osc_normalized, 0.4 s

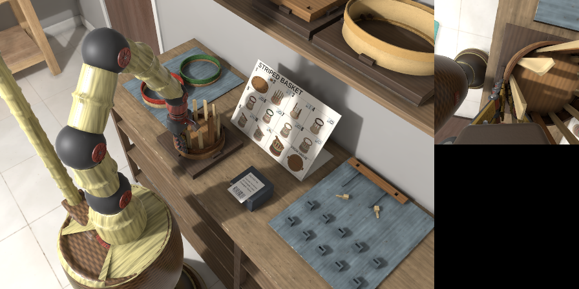R 408 130 82, 1 0 -100, 99 16 0, 6. Base. Camera -149 -652 1223, 44 47 -77, 70 -71 -3

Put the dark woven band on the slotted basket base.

[0.001, 0.001, -0.006, -0.002, 0.003, 0.000, 0.67, 0.000, 0.000, 0.000]
